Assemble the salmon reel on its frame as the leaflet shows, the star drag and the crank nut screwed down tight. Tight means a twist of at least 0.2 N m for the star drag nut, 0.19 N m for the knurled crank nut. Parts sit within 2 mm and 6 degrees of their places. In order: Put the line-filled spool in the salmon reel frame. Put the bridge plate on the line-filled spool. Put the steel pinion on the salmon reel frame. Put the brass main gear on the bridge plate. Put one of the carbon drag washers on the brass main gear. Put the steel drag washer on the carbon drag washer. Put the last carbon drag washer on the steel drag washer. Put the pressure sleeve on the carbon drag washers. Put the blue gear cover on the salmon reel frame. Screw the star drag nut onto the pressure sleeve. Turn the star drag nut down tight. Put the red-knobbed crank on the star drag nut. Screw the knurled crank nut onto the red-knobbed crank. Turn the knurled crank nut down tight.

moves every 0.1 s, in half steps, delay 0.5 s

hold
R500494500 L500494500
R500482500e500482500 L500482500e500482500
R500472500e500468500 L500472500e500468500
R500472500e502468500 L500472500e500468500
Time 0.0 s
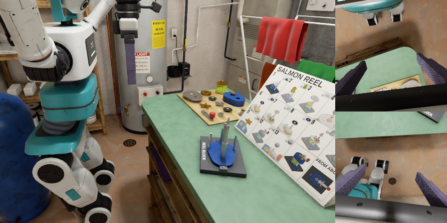C527 R473556421500600501517501401128e432487357 L462545488500600500483500599128e437490557

R500484500e502482500 L500484500e500484500
L500496500
hold
R500500500
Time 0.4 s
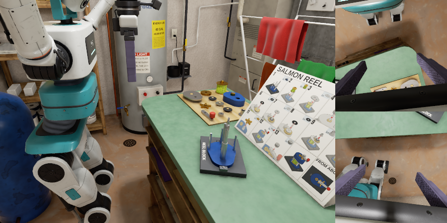C527 R473553421500600501517501401128e432486357 L463542488500600500483500599128e437488557

hold
hold
B500500497
B500500491
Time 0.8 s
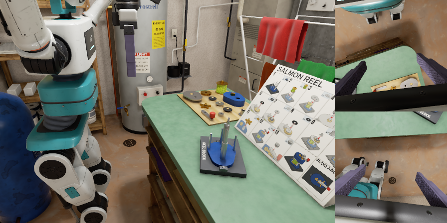C527 R473550421500600501517500401128e432481357 L462539488500600500483500599128e437484557

B500500482
B500500473
R500500498 L500500498 B500500464
B500500457
B500500450
B500500443
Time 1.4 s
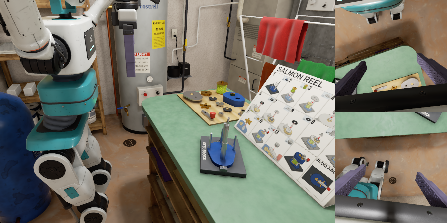C527 R472550420500600501516501401128e431481357 L463539487500600500484500599128e438484557

B500500437
R497500499 B500500433
B500500428
B500500424
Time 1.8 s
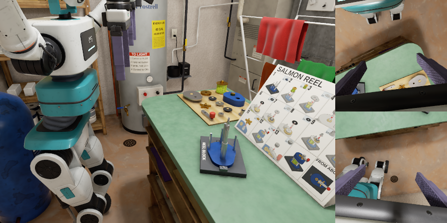C527 R468550413500600501507501400128e419481353 L464539480500600500493500600128e447484551

L499500498 B500500422
B500500420
B500500419
B500500419
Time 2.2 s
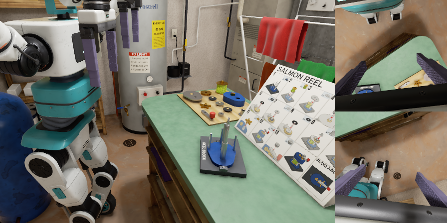C527 R458550399500600501489501401128e398482349 L466539467500600500511500599128e463484539

B500500421
B500500423
B500500426
B500500429
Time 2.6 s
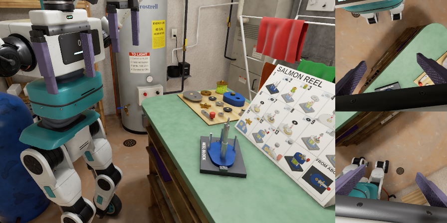C527 R441550385501600501466501406128e370482351 L465539449500600500533500594128e479484519

B500500434
B500500440
L502500501 B500500447
B500500453
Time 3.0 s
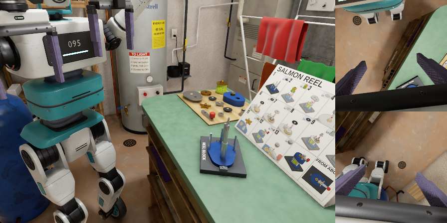C527 R418550374501600500442501419128e344482359 L458539429500600500558500581128e490484496

R502500501 B500500460
B500500468
B500500477
B500500485
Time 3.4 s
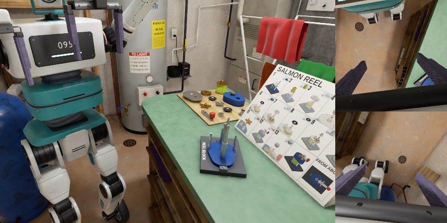C527 R399550371501600500427501432128e323482370 L449539416500600500573500568128e494484475

R503500499 L502500501
B505500506
B514500522
B524501537
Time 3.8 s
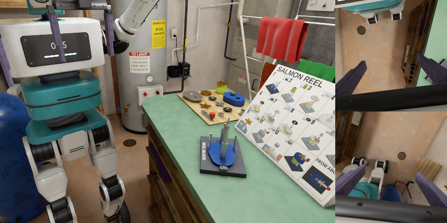C527 R387550370501600500419501442128e312481379 L443539409500600500581500558128e495484462

L505502498 B532502550
B539502560
R504500502 B543502567
B545503569
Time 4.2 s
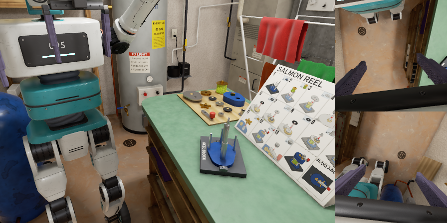C527 R385550370501600500417501444128e311481380 L442539407500600500583500556128e495484459

B543503567
B539502561
B533502552
B525501539
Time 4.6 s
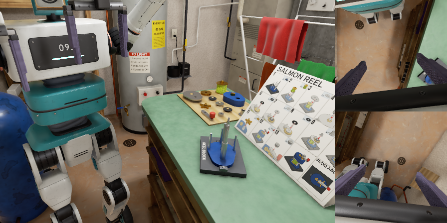C527 R408550360501600500426501432128e332481360 L458539405500600500573500568128e503484464

B515500524
hold
R493498499 L494498500
hold
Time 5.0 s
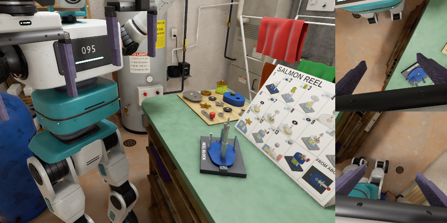C527 R441550351500600500442500419128e367481336 L481539405500600500558500581128e513484473

hold
hold
hold
hold
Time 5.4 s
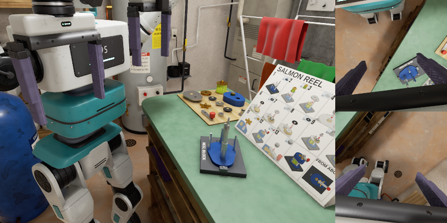C527 R455551349500600500449500414128e382481328 L490539407500600500551500586128e516484477

E503500
E518501
E546502
E580504
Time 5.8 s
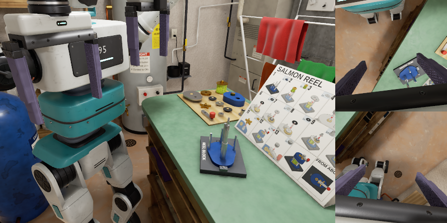C527 R454550349501600500448501414128e381481328 L490539407500600500551500586128e516484476

E611505
E633507
E642507
E637507
E620506
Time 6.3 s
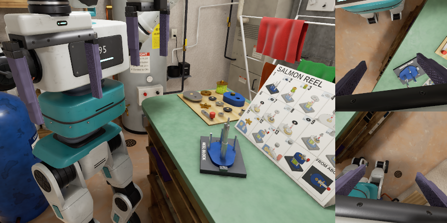C527 R454550349501600500448501414128e381481328 L490539407500600500551500586128e516484476

E592504
E557503
hold
hold
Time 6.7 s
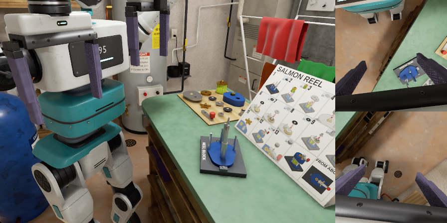C527 R454550349501600500448501414128e381481328 L490539407500600500551500586128e516484476

hold
hold
hold
hold
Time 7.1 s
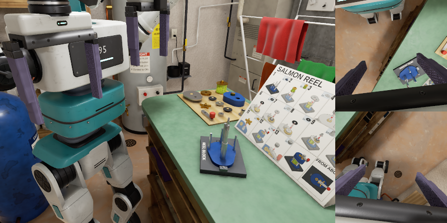C527 R454550349501600500448501414128e381481328 L490539407500600500551500586128e516484476

hold
L504498499500498500500
L518496501498494499500
L536494504494486500500
L557492505490478499500e520520534
L578490511489470501500e526528542
L598490521487462501500e527534553
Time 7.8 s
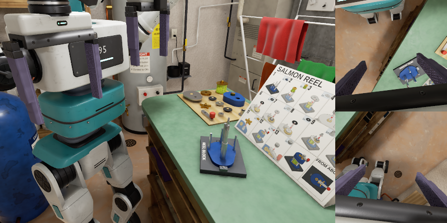C527 R454550349501600500448501414128e381481328 L490539407500600500551500586128e516484476

L614492531487456501500e524540563
L628498547487448501500e522548570
L637508566489442501500e520556578
L642520586489436501500e513560582
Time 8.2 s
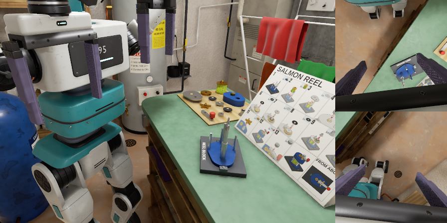C527 R454550349501600500448501414128e381481328 L497538407500600495543504590128e518486481

L641532607493432504500e505564586
L633544628496430505500e495564586
L620556645500428506500e485566587
L602566656502428507500e477568583
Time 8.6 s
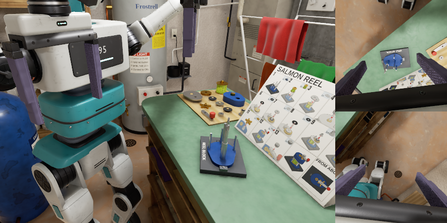C527 R454550349501600500448501414128e381482328 L522536414502599486510514599128e524495494

L581572665506430508500e471564577
L560574668508432508500e467560568
L537574661510436509500
L517570650510444509500
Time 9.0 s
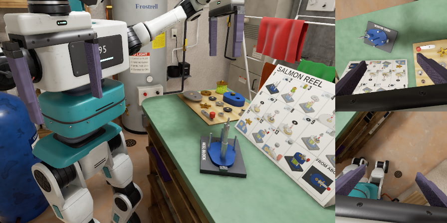C527 R454550349501600500448501414128e381481328 L552543437506598482460519590128e525509513

L503562633510452509500
L494552612510460509500
L491540587509468506500
L492528560507478504500
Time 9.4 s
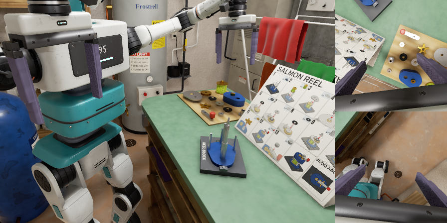C527 R454550349501600500448501414128e381481328 L569556468507599487423514562128e519524530

L493516533505488504500
L496506514
hold
hold
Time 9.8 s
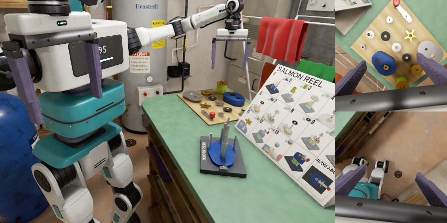C527 R454550349501600500448501414128e381481328 L572571500503600496404504527128e511533540

hold
hold
L504502507
L507506521
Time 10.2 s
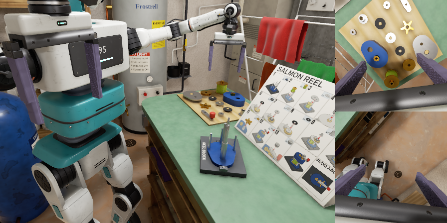C527 R454550349501600500448501414128e381481328 L571576511500600500401500512128e508535543

L510514538
L514522556
L519528574
L523532583
L524534587501500498500
L522534585
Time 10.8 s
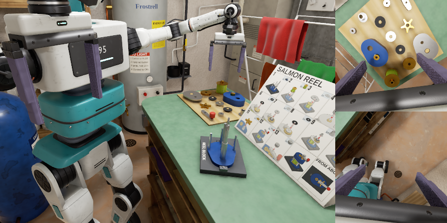C527 R454550349501600500448501414128e381481328 L571577513500600500401500513128e507535543

L518536569
L514540549
L507536527
L504526509
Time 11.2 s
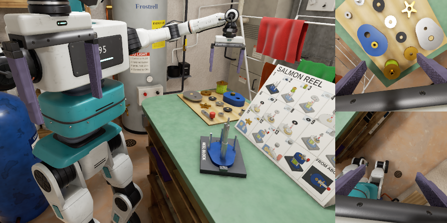C527 R454550349501600500448501414128e381481328 L575583528499600500401499513128e505537544

L501512502
hold
L500500500
hold
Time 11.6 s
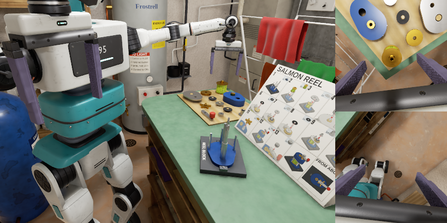C527 R454550349501600500448501414128e381481328 L579590542500600499401500513128e505537544

L500502500500500500460
L500508500500500500460
L500516500498500499460
L498526499
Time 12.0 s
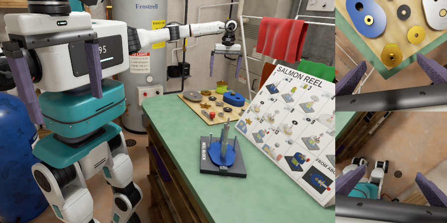C527 R454550349501600500448501414128e381481328 L580595545500600500401500513128e505538545

L498534501500500500500
L499532502500500500460
L500522500500500500460
L500510500500500500475
hold
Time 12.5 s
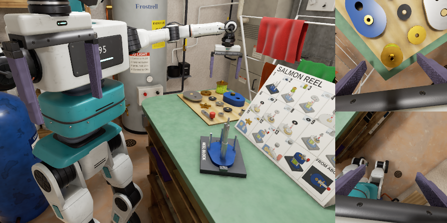C527 R454550349501600500448501414128e381481328 L580596545500600500401500513128e505538545

hold
hold
hold
hold
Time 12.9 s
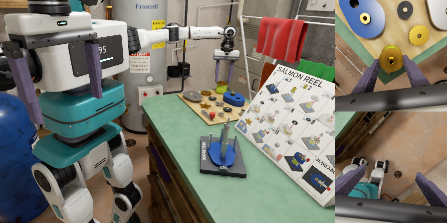C527 R454550349501600500448501414128e381481328 L579602545500600500401500513059e504538545

L500500500500500500464
hold
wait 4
L498494499
L498482499
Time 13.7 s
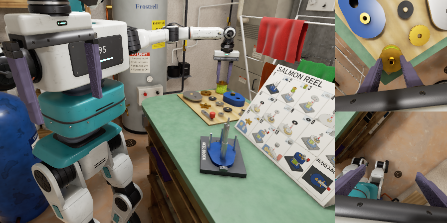C527 R454550349501600500448501414128e381481328 L579603545500600500401500513043e504538545

L501458498
L502434494
L497422481500498500500
L491420458500494500500
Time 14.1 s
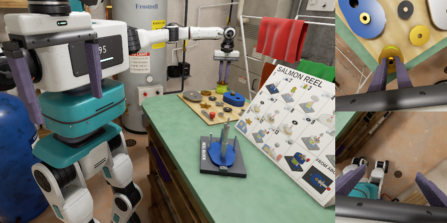C527 R454550349501600500448501414128e381481328 L579603545500600500401500513020e504539545

L485432434500490500500
L482452412500486500500
L480466399499484502500
L479472395499484502500
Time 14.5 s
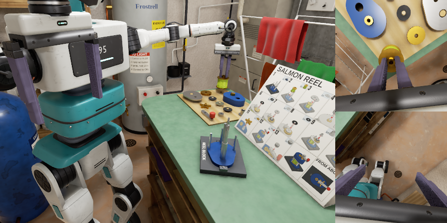C527 R454550349501600500448500414128e381481328 L579592544500600499401500512020e505538545

L479472395499486502500
L477474394498486501500e520482481
L478474392498484499500e525476476
L479472395498484499500e528476472
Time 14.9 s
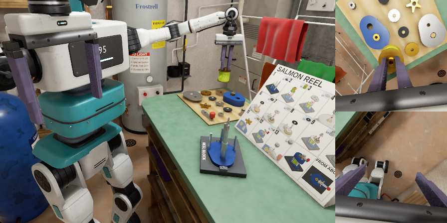C527 R454550349501600500448500414128e381481328 L577580531501600500400501505020e506536544

L479472395498484501500
L477472394499484502500
L479472395500486500500
L479472395498486499500
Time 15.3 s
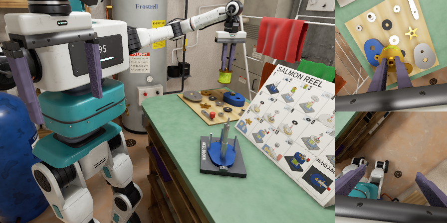C527 R454550349500600500448500414128e381481328 L571573505501600500400501492020e510534541

L479472395498484499500
L479472395500484500500e533462439
L479472395500484500500e531460434
L479474395498484499500e527466433
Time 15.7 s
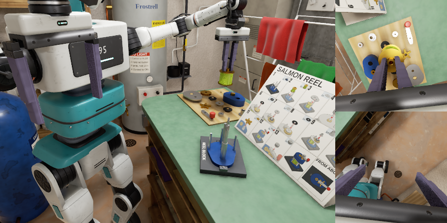C527 R454550349501600500448500414128e381482328 L567568485500600500402500481020e517528534

L479478395498484499500e524470428
L479482395498484499500e522470421
L477486394500486500500e516470417
L477488394500486500500
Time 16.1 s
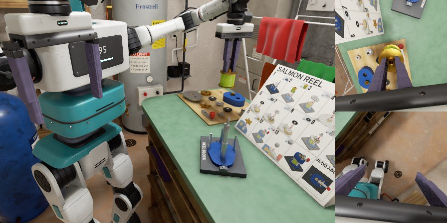C527 R454550349501600500448500414128e381481328 L562562462501600501405501470020e525521521

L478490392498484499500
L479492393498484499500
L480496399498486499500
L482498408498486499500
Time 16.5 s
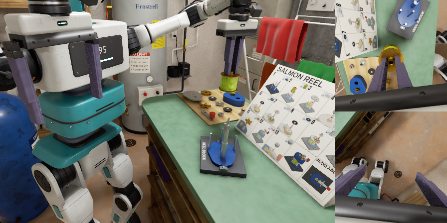C527 R454550349500600500448500414128e381481328 L557557436500600500410500457020e531514504

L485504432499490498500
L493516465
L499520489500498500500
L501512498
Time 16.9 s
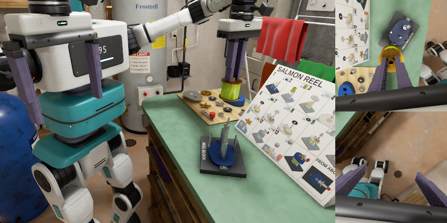C527 R454550349501600500448500414128e381481328 L552555412500600500415500447020e532509484

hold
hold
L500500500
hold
